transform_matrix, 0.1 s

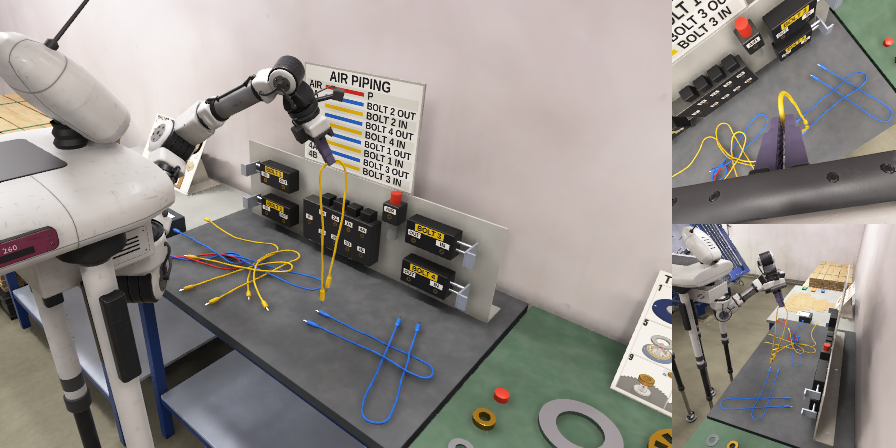R 686 -132 1312, 43 -19 -88, -39 -92 0, 5. Base. Camera -150 -853 1705, 69 57 -46, 65 -76 4
matrix: 0.813 -0.391 0.431 0.686 -0.344 -0.920 -0.186 -0.132 0.470 0.003 -0.883 1.312; gripper: 0.005
base: 0.000 0.000 0.000

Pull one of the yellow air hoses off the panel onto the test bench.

matrix: 0.904 0.024 0.427 0.718 0.019 -1.000 0.015 -0.164 0.427 -0.005 -0.904 1.275; gripper: 0.000
